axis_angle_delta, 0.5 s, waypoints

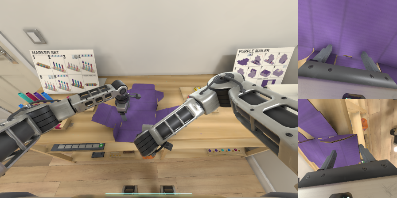R 309 3 836, 44 -3 -90, -90 5 -44, 70. L 470 141 815, 0 0 -100, -100 5 0, 91. Base. Head 0 49. Camera 115 0 1342, 66 0 -75, 0 -100 0

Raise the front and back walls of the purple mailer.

right position: 3.2 -0.2 3.1; rotation: 0.06 1.00 -0.03 10.8; gripper: 6.9
left position: -0.1 0.0 -1.4; rotation: 0.38 -0.40 0.83 0.1
base: 0.0 0.0 -0.1
head: 0.0 -0.8
